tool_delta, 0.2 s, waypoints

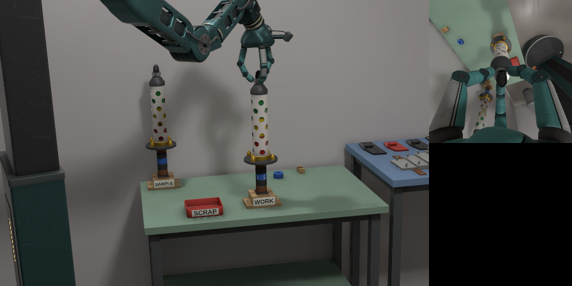R 116 324 1910, 0 100 0, -72 0 -70, 27, tips 0 -21 151, 21 12 152, -18 10 151. Base. Camera 721, -1 26 96, 100 4 0

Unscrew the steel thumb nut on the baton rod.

R501501500500500500512t500492501i505503500m493504501 B500500500
